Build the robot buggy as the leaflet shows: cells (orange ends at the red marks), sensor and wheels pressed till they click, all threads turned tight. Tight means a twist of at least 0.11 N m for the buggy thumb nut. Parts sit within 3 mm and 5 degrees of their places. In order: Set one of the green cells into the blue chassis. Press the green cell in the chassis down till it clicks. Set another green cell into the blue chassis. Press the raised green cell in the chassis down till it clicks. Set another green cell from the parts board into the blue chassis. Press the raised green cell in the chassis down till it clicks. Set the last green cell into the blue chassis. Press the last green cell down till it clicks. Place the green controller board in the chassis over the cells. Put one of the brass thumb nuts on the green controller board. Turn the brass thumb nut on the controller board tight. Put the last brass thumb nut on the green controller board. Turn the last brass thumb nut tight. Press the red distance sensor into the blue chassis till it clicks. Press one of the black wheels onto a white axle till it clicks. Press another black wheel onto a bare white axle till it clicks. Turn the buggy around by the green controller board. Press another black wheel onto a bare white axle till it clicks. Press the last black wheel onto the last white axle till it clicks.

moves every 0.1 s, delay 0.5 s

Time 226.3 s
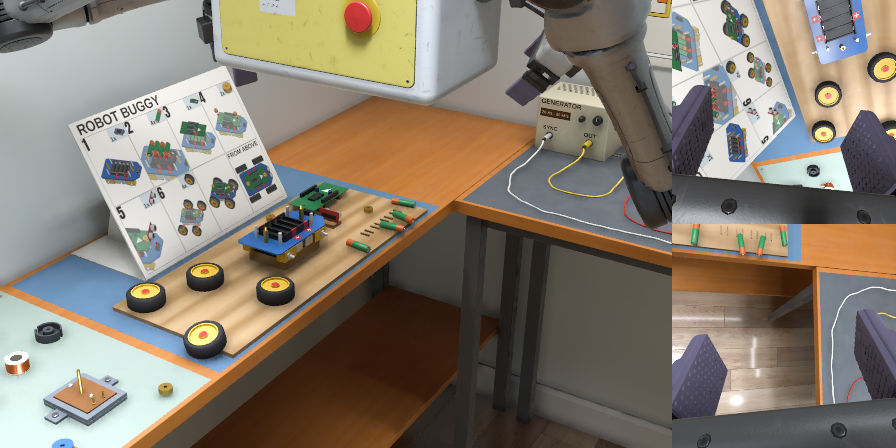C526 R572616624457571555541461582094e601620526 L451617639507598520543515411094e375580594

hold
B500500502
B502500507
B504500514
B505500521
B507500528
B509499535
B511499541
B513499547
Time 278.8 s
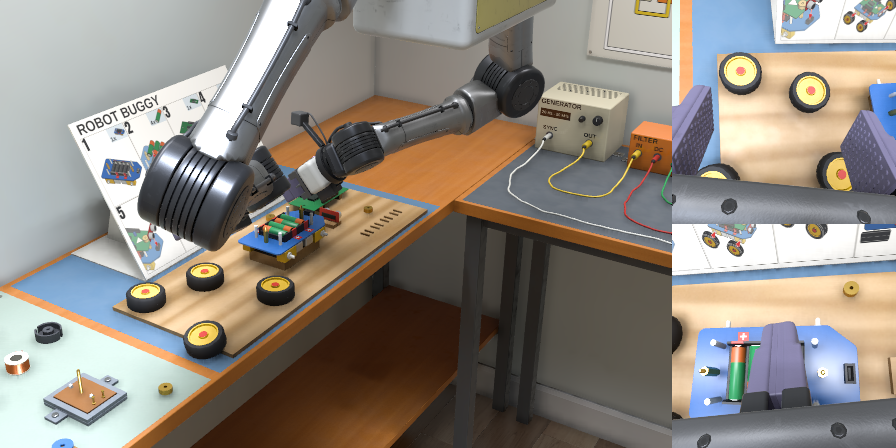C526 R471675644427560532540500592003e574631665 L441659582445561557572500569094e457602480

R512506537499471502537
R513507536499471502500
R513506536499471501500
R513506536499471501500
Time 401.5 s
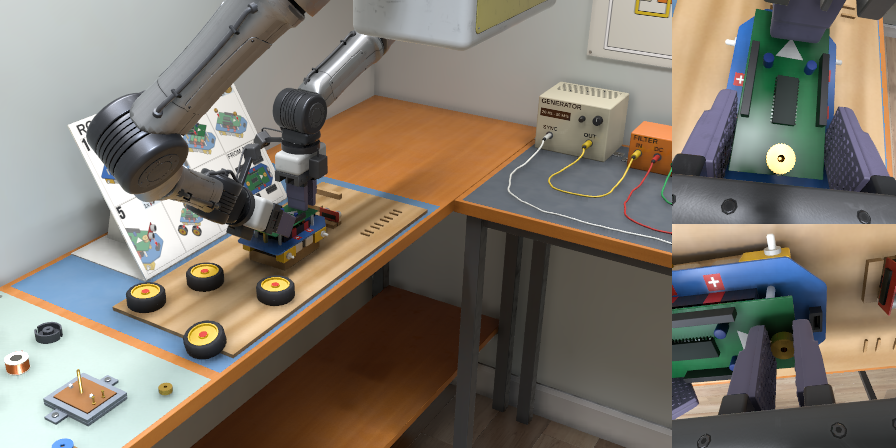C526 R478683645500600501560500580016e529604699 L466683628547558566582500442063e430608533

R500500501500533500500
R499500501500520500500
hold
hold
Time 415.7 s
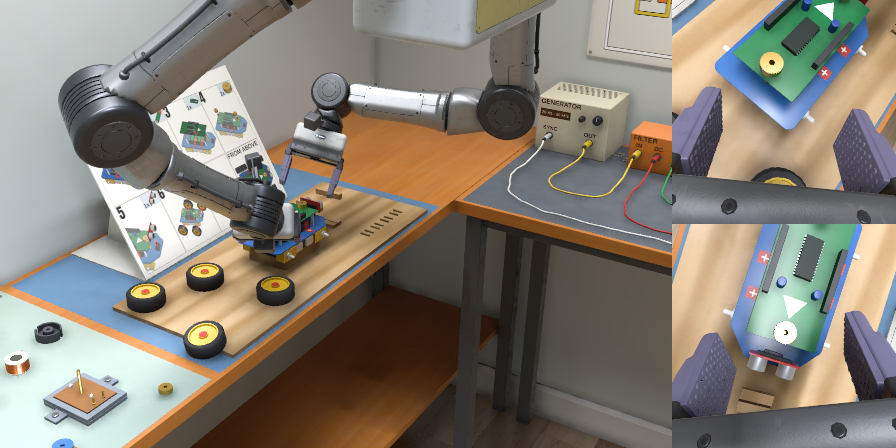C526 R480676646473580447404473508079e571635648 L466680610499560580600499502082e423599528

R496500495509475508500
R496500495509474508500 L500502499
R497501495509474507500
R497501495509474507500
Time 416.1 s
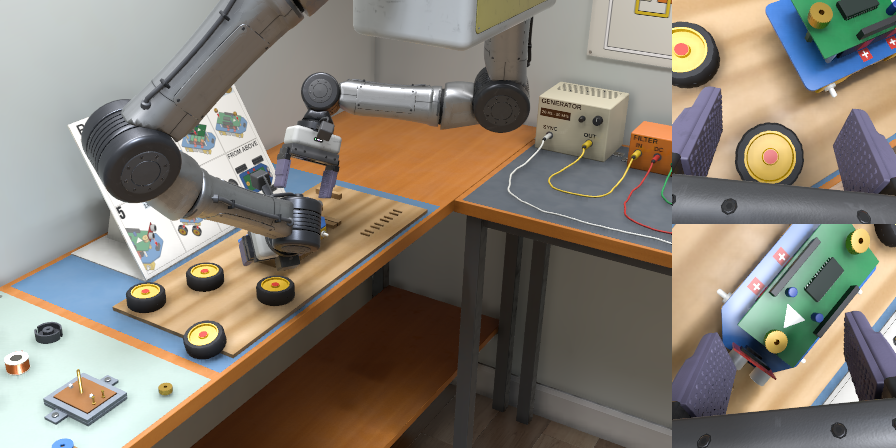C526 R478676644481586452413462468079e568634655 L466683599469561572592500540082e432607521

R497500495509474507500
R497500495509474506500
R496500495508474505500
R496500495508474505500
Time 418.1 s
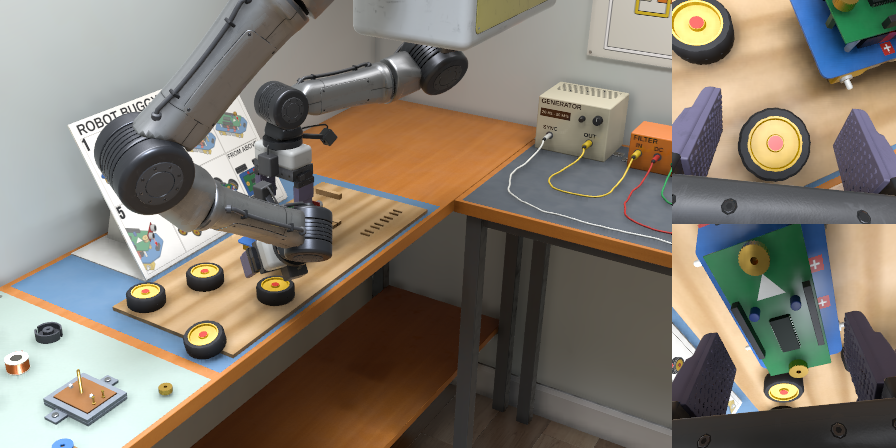C526 R471677634500600498577499437079e540624678 L466686597463561570588500547082e435610520

hold
R499510501 L500507500
R499519501499499500500 L500514500
R500521501499499499500 L501520500
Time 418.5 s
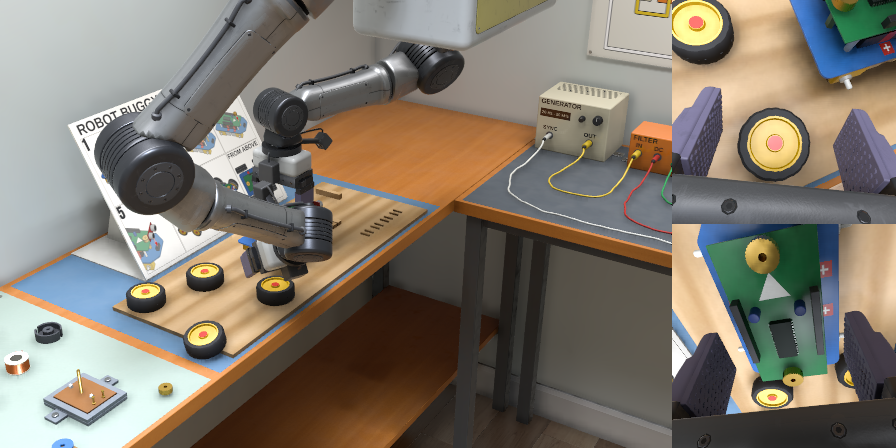C526 R470679633500600501582500443079e538623677 L466686597463561570588500547082e435610520

R500517500 L501522500
R500509500 L500519500
L500513499500499500500
R500500500 L500507500
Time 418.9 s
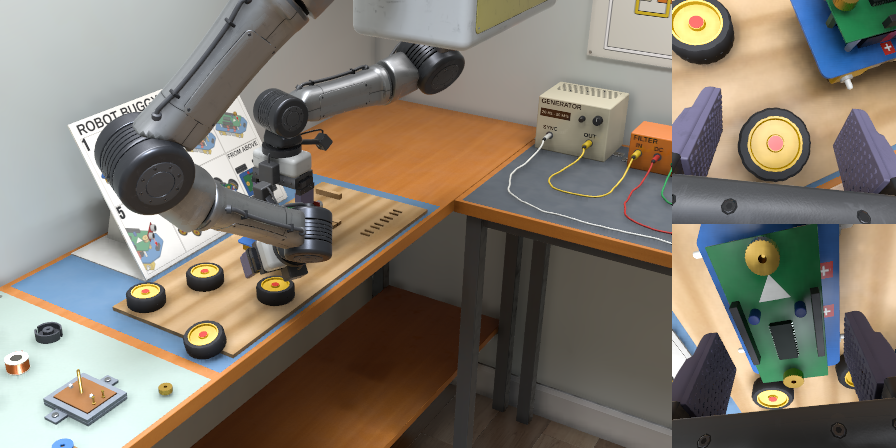C526 R470681633500600500582500442079e538624677 L466687597463561570588500547082e435610521

hold
hold
hold
R500500500500500500468 L500500500500500500469
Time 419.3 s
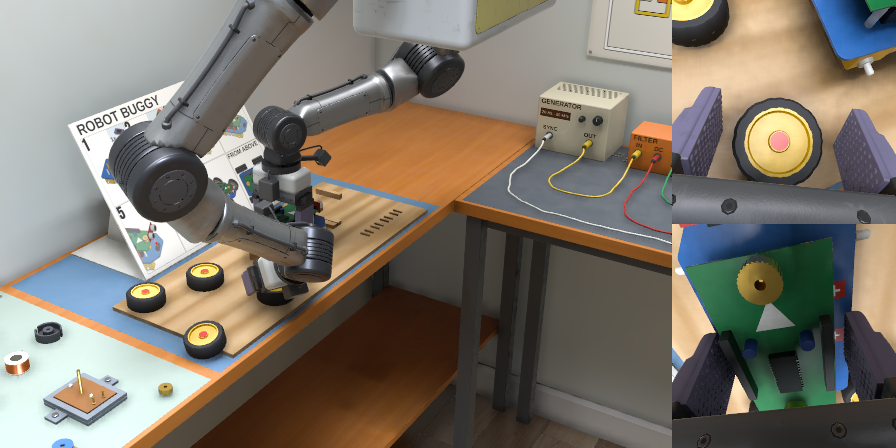C526 R470688634501600500582499443079e538625675 L466696597463561570588500547082e438614523

hold
hold
hold
hold
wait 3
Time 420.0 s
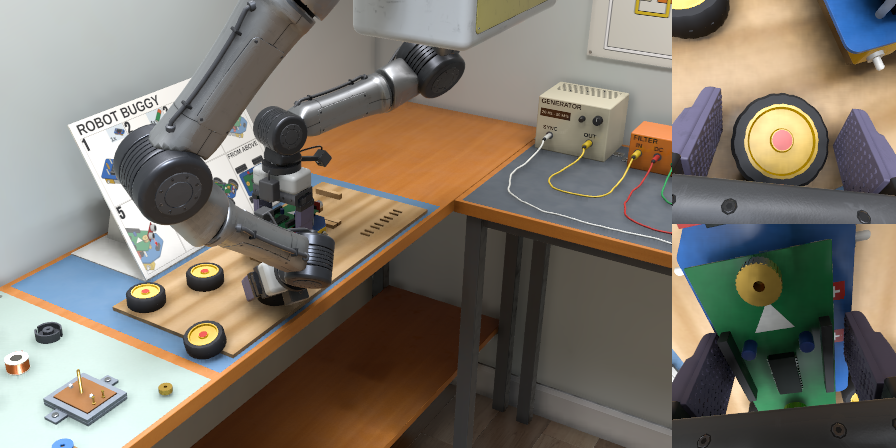C526 R470688634501600500582499443079e538625675 L466697597463561570588500547082e439615523

L500494500
L501484500501499499500e492493497
L502480503503495494500
L506484507507488487500
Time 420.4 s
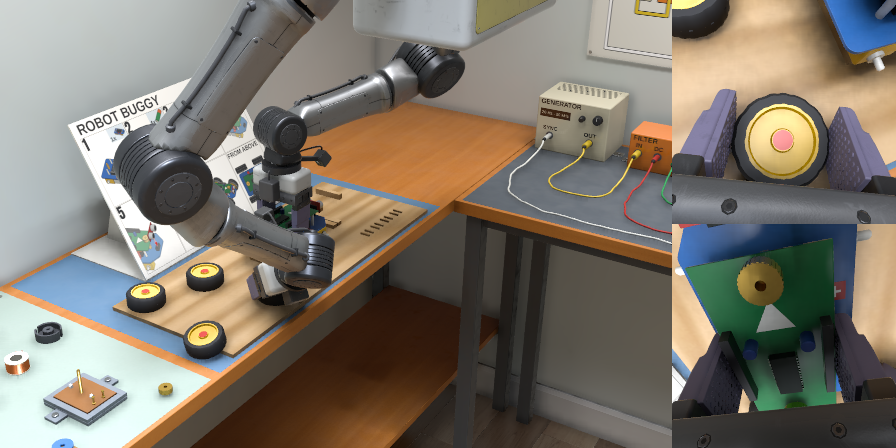C526 R470688634501600500582499443063e538625675 L466697597463561570588500547064e439615523

L509490509510484483500
L510495510511482481500
L509497510512482481500
L510497510512482481500
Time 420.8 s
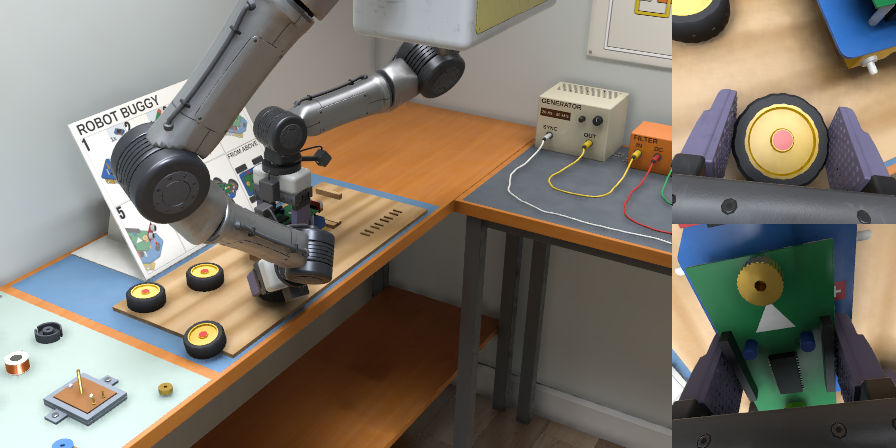C526 R470688634501600500582499443062e538625675 L467694597463561570588499548063e438613522

L510497510512481481500
L510496511511481481500e514509501
L510497510511481481500
L509497510510481481500
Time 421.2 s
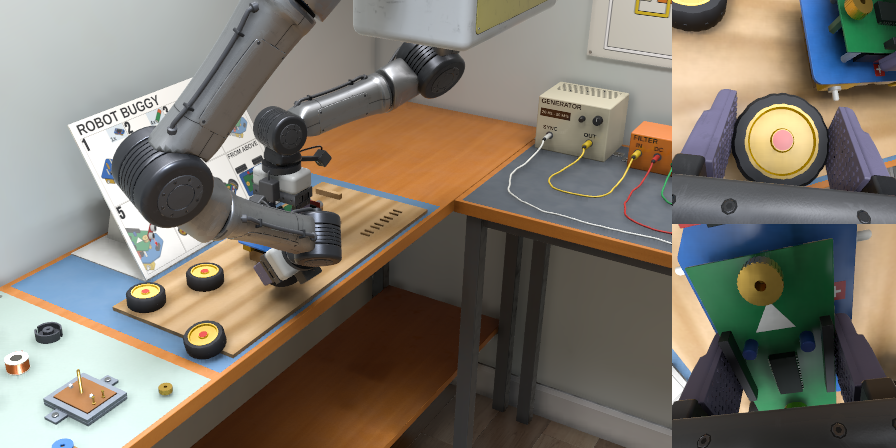C526 R470688633501600500582499443062e538625675 L470689601462561569573474563063e440615520

L510497509509480481500
L509496510509480481500
L509497509509480482500
L509498509509480482500
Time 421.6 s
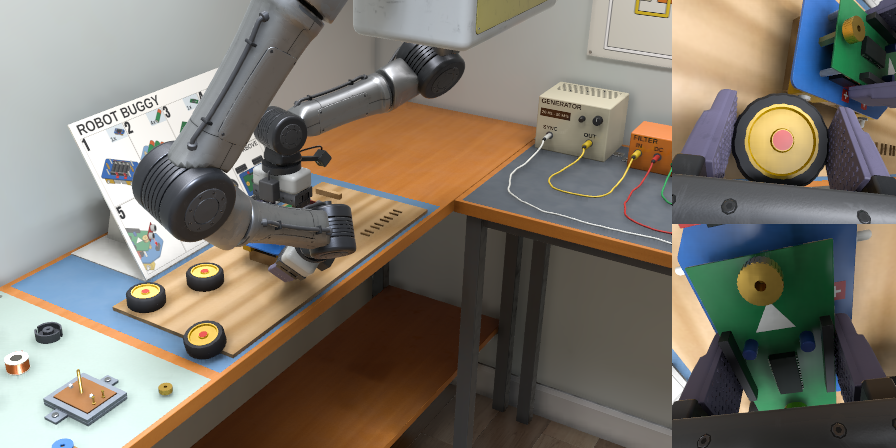C526 R470688633501600500582499443062e538625675 L474688605460560569542445572063e447619519

L509498509509479482500e518509503
L509498508509479482500e517508503
L509497509510480482500
L509497509511480483500
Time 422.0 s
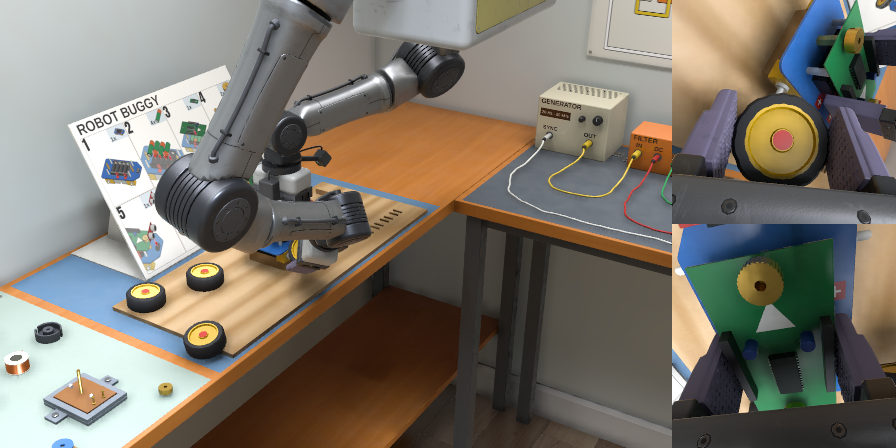C526 R470688634501600500582499443062e538624675 L478687609458563565503429570063e454623519

L509497510513479485500
L509497509513478487500
L509497509512478486500
L509497509511478485500
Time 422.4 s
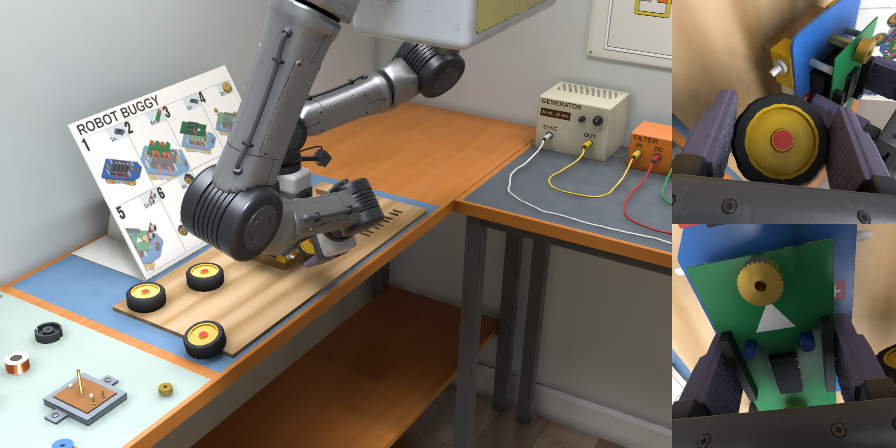C526 R470688634501600500582499443062e538624675 L482686613456566561463425555063e462627520

L509497509511478485500e524506506
L510497509511478485500
L509497509511478485500
L509498509510477484500
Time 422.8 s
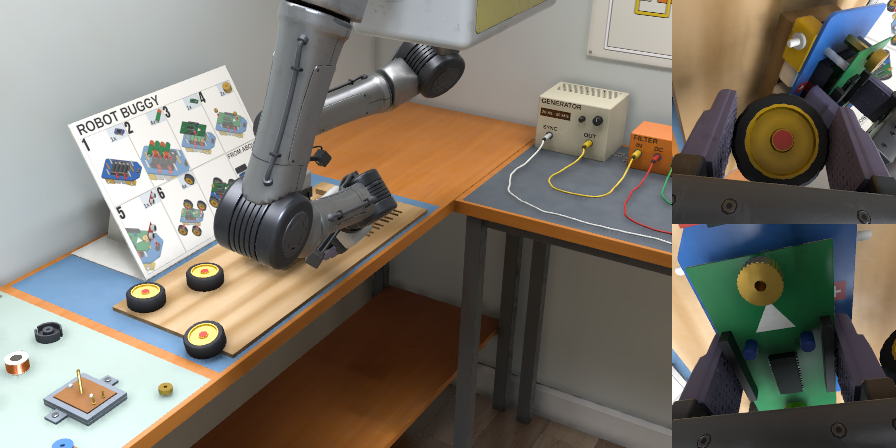C526 R470688634501600500582499443062e538624675 L485685617452566558433430525063e472631520

L509497509509477485500
L510497509509477485500
L510497509509477486500e526502511
L510498509509477486500
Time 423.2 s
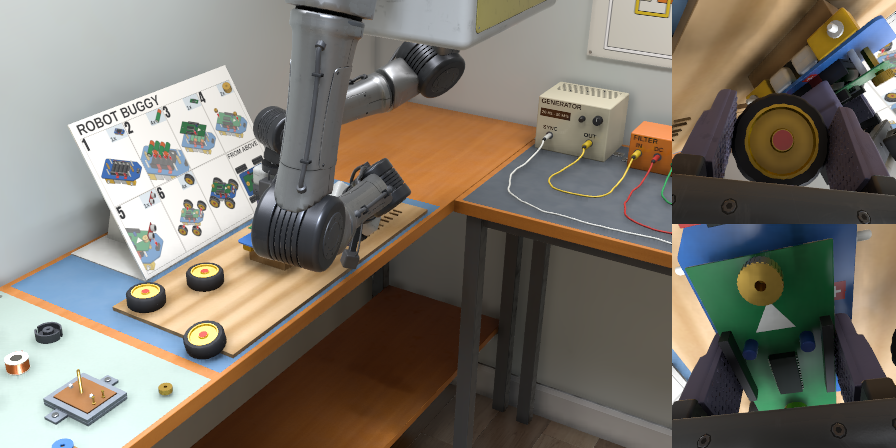C526 R470688634501600500582499443062e538624675 L489683621449568553417446490063e483634522

L509498509509477487500
L508499508508478487500
L504501508507482490500
L499504508505488494500
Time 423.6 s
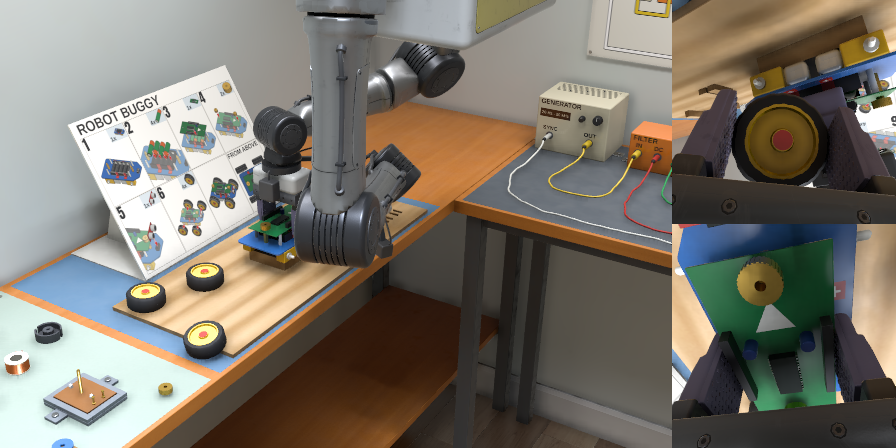C526 R470688634501600500582499443062e538624675 L493682625449573545416469455063e496635526

L497504506503493497500
hold
L499501501
hold
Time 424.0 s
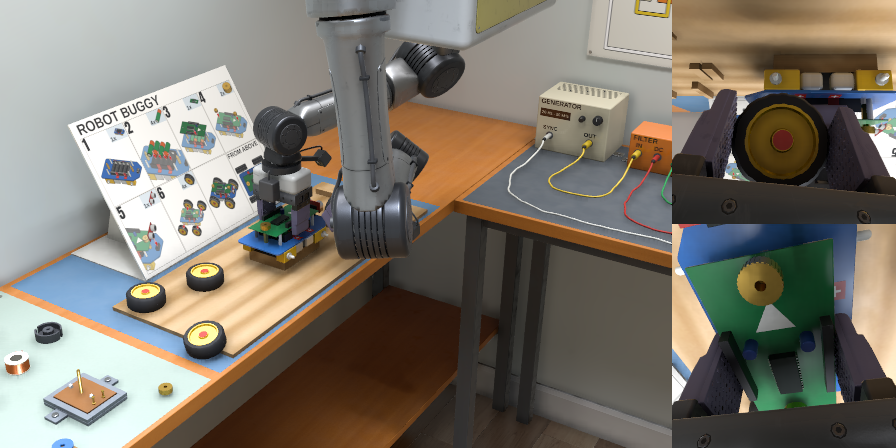C526 R470688634501600500582499443062e538624675 L497682628450578538433492426063e508635531

L500500500
L500504500
L500513500
L499522501
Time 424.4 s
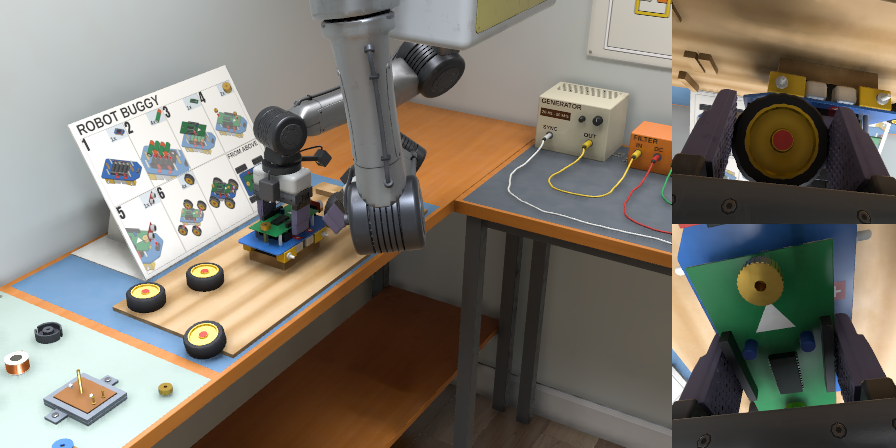C526 R470688634501600500582499443062e538624675 L497683631450579535443500418063e511635534

L499529502e494501508
L498527502
L496520503
L496511503
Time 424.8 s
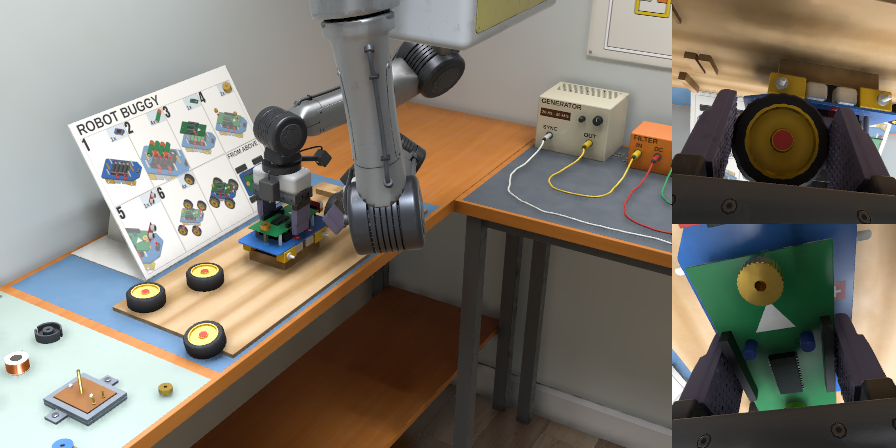C526 R470688634501600500582499443062e538624675 L497684631450579535442500418063e511635534

L497505502
hold
hold
L499500500
